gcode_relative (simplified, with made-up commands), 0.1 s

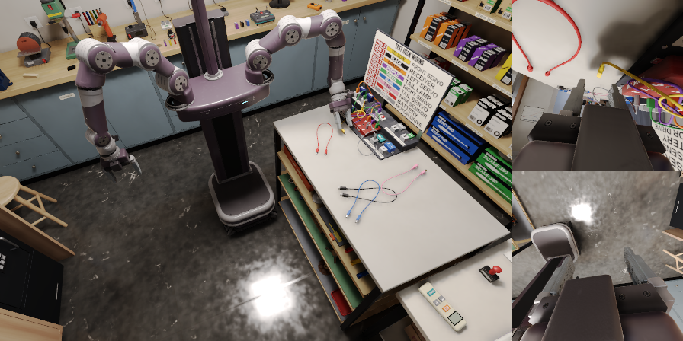R 238 -498 121, 0 0 -100, 0 -100 0, 94. L 308 521 47, 71 -8 -70, 10 100 -2, 46. Base. Camera 1115 -183 978, -61 17 -78, 36 93 -8

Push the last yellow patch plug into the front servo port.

T1 G91 G1 X-0.1 Y-0.3 Z-0.1
T2 G91 G1 X0.0 Y-0.2 Z-0.7
